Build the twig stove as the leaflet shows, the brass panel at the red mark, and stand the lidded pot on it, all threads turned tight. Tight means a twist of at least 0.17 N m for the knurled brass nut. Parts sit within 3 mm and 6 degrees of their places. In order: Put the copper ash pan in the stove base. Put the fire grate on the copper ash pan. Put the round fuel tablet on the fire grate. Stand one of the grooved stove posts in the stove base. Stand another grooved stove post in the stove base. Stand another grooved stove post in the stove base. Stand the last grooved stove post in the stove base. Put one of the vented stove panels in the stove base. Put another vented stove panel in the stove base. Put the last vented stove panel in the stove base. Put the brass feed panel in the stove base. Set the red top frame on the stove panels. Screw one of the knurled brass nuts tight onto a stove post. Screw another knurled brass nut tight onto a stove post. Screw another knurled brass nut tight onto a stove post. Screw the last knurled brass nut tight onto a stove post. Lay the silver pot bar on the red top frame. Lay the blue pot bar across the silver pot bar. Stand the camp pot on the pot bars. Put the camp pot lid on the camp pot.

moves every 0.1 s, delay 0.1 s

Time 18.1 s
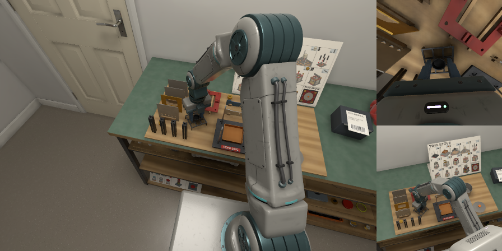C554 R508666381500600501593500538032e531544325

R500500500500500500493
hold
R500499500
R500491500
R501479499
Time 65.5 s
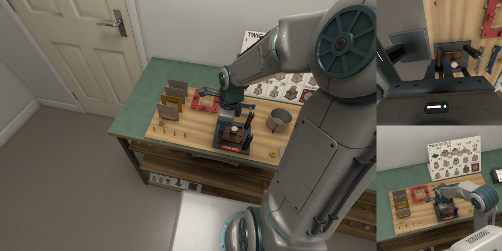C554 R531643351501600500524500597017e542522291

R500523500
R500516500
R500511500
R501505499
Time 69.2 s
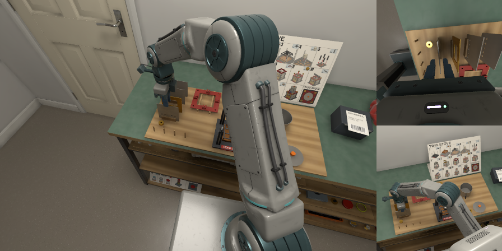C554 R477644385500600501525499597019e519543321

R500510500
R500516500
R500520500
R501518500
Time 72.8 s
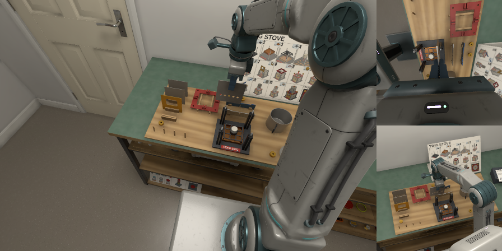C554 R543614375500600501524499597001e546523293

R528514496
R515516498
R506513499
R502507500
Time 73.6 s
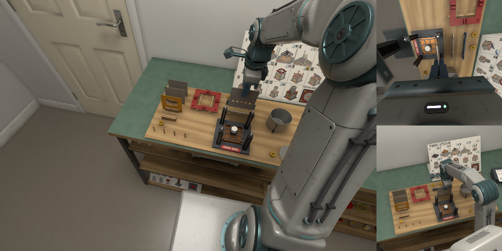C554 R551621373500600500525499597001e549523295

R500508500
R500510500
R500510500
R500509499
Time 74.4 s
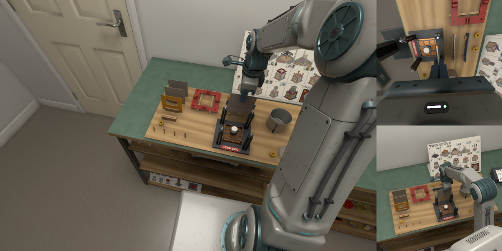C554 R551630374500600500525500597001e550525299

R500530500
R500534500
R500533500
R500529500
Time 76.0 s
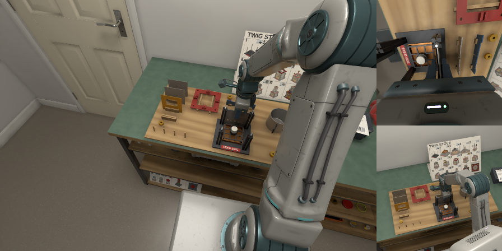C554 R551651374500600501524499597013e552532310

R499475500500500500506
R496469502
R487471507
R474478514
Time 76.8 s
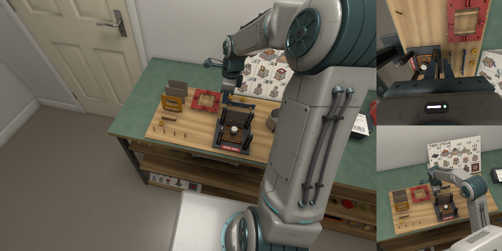C554 R531636385500600500525499597019e544532311

R451504527
R451504527
R451504527
R451504527e472524523
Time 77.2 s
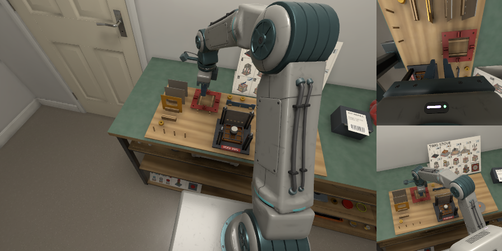C554 R511638396500600500525500597019e535540321

R451504527
R451504526
R456505525
R462506521
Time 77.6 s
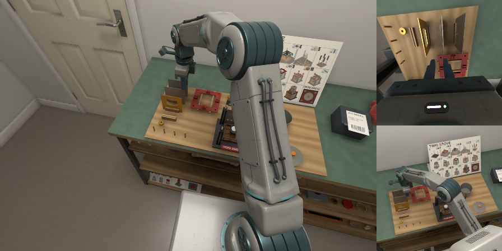C554 R491639407500600500525500597019e523552331

R473509515
R486511507
R496510503
hold
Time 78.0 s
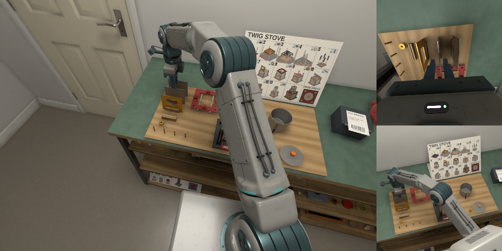C554 R484643411500600500525500597019e518559335

hold
hold
R501506499
R500514500
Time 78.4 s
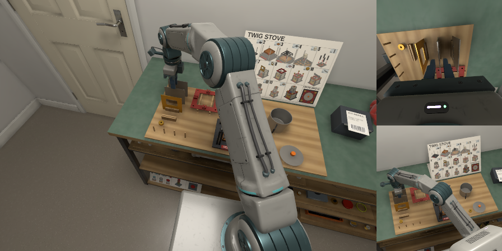C554 R484644412500600501525499597019e518559335

R500520500
R500520500
R501515500
R500510500
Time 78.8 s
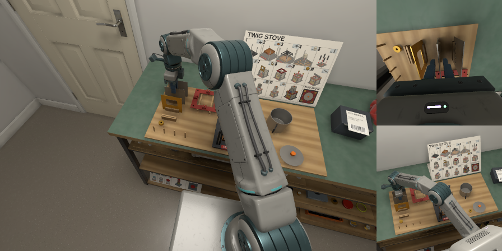C554 R484652412500600501525500597019e518562337

R500506500
R500504499500500500493
hold
R500500500500500500495
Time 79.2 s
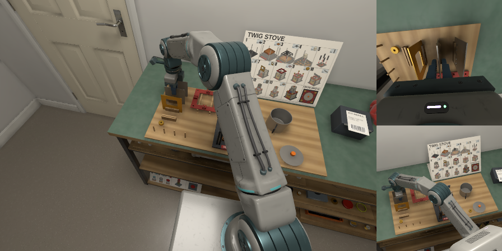C554 R484654411500600500525500597012e518563337

hold
R500500500500500500497
hold
R500498500
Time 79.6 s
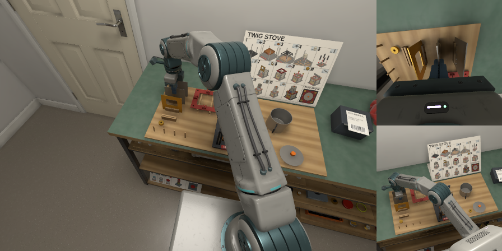C554 R483654412500600501525500597001e518563337

R500490500
R501480500
R502469499500501500504
R506464496500503500500
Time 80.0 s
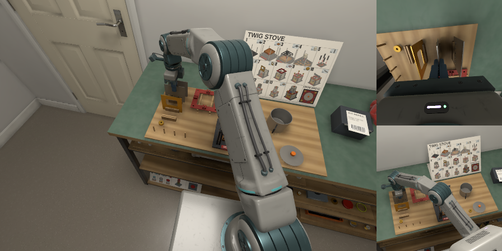C554 R484647411500600500525500597001e518560335

R517465488500510500500
R530471479500517500500
R539474473500522500500
R542475471500524500500
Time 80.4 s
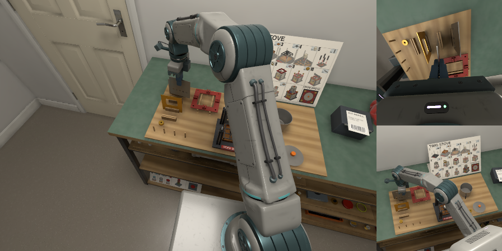C554 R494634404500600501545499589001e524546326

R542475471499524500500
R543475471499524500500
R543475471499524500500
R542475470499525500500
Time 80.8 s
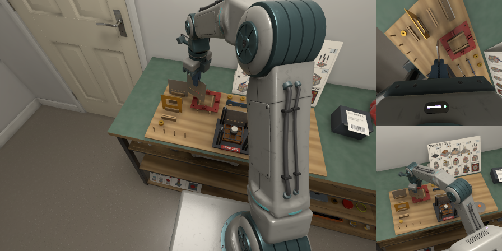C554 R512624391500600501573500568001e532533312

R542476470499525500500
R543479470500525500500
R545484470500525499500
R546489469499526499500
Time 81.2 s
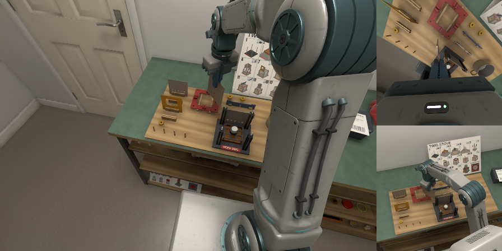C554 R530615378500600501593499537001e538524297

R546495468499527500500
R547498468500527500500
R546499468500526500500
R543501470499525500500
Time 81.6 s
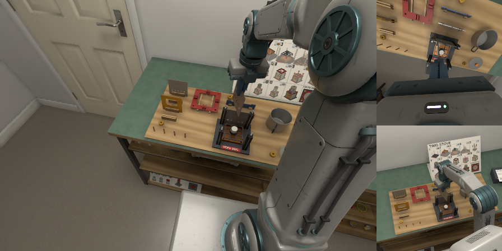C554 R549614365500600501600500499001e542519285

R535507476499520500500
R526513482500515500500
R514515490500509499500
R506514496
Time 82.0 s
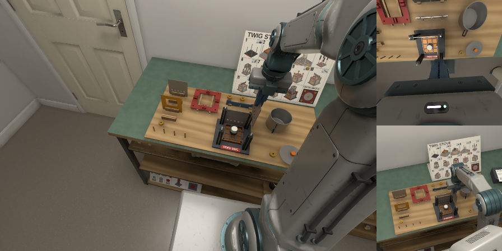C554 R561619357500600501597500476001e544519281

R501508500
R500503500
hold
hold
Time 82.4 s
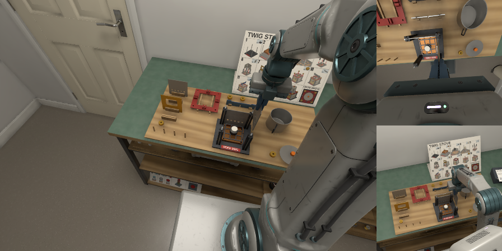C554 R561621357501600500597499475001e544519282

R500504500
R500508500
R500510500
R500510500
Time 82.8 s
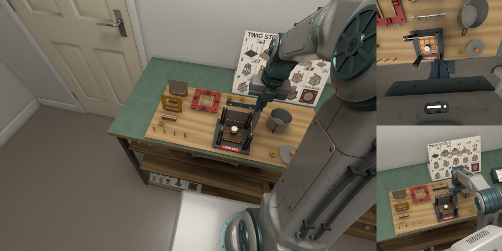C554 R561624357501600500597499476001e544519283

R500509500
R500509500
R500512500
R500516500
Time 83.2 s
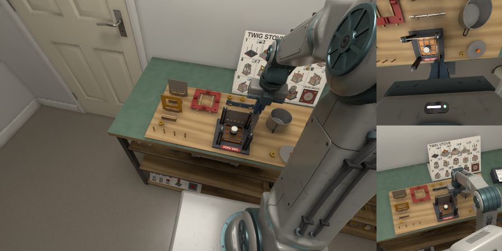C554 R561628357501600500597499476001e544520286

R501523500
R500530500
R500534500
R500533500
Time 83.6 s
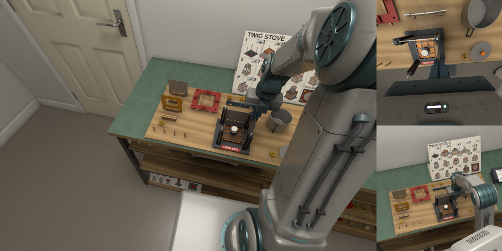C554 R561640357501600500597500476001e545523293

R500529499
R500523500
R500516500
R500510500
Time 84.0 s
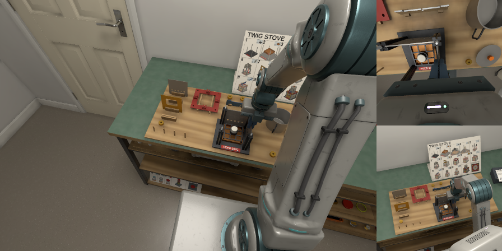C554 R561650357500600500597500476001e545526301

R500505499
hold
hold
R500501500500500501512
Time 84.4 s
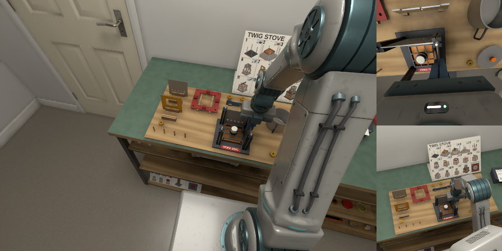C554 R561651357500600501597500476001e546526301

hold
R500500500500500500500
R500499500
R500498500
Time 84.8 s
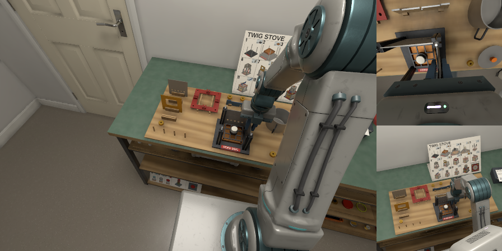C554 R561652357500600500597500476013e546526302

R501490500
R500480500500500500506
R499473501500499500500
R496473503500497500500
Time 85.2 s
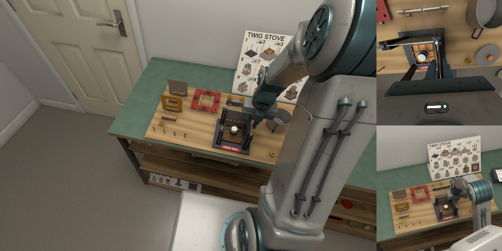C554 R561645357500600500597500476019e545524297

R486480513500492500500
R475487523500485500500
R465491531500480500500
R461492535500476500500
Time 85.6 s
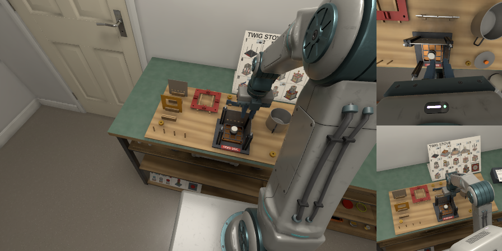C554 R552638365500600501600500495019e543524297

R459494537500475500500
R458498539500475500500e486514527
R458501539500475500500
R457502538500474500500
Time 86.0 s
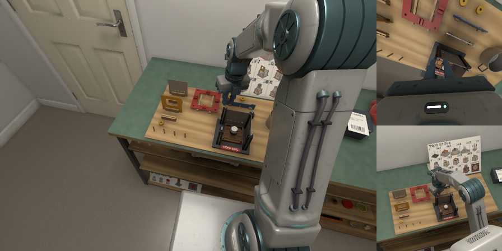C554 R534636381500600500595500531019e538530308

R458502538500474500500
R458503538501475500500
R458504538501475500500
R458504538500475501500
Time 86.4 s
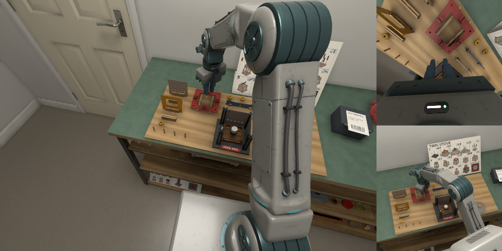C554 R517637398501600500577499564019e533540321

R458504538500475501500
R458504538501475500500
R458504537501475500500
R460504536501476500500
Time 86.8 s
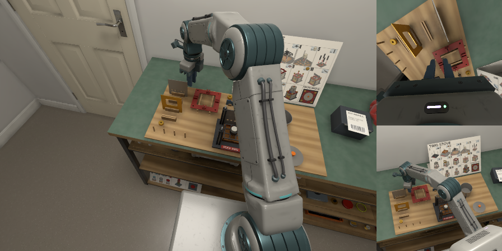C554 R499639414500600500549500587019e526555334

R466505532500479500500
R472506525500483501500
R483509515501490501500
R493511507501496500500
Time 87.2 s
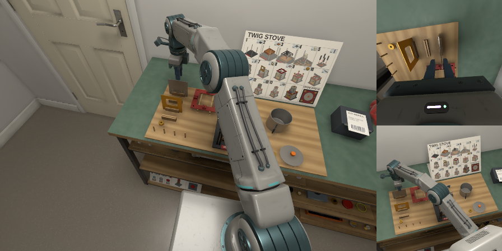C554 R488642424500600500526500597019e519573342

R498507502501499500500
R500503501
hold
hold
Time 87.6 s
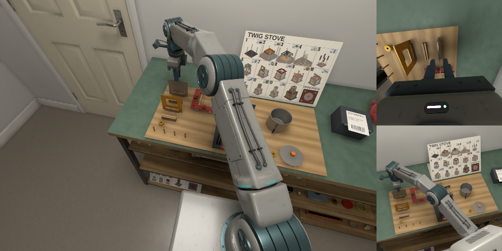C554 R487644425500600501525500597019e518574343

R500506500
R500513500
R500519500
R500520500
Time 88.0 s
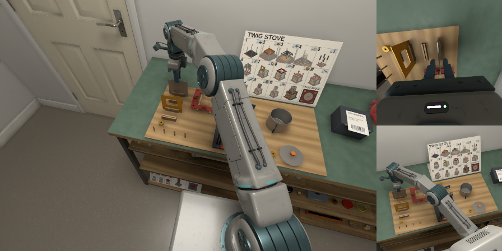C554 R487648425500600501525500597019e518575343

R500516500
R501510500
R501506500
R500504500500500500493
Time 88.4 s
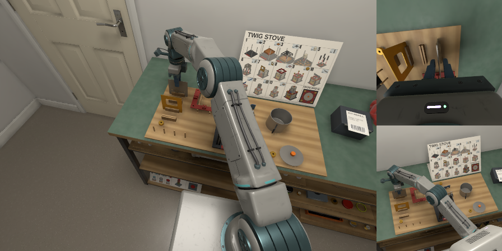C554 R487653425500600501525499597019e518577344

R500502500
R500500500500500500495
hold
R500500500500500500497
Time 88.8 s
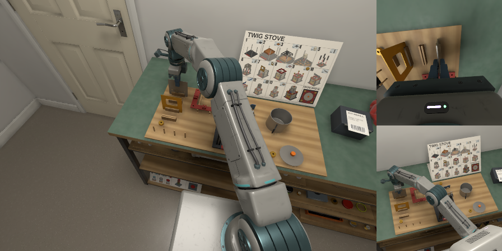C554 R487654425500600501525499597005e518577344

hold
R500499500
R500491500
R500480500
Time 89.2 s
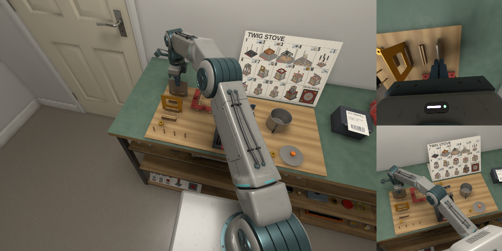C554 R487653425500600500525500597001e518577344

R501466499500501500504
R503459496500503500500
R512462485500510500500
R522470473500519500500
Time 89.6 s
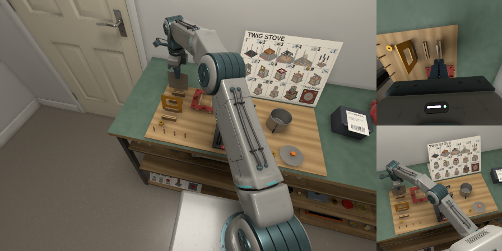C554 R489638422500600500531500595001e520568340

R529475464500526500500
R532478460500529500500
R533479458500531500500
R534478457499531500500
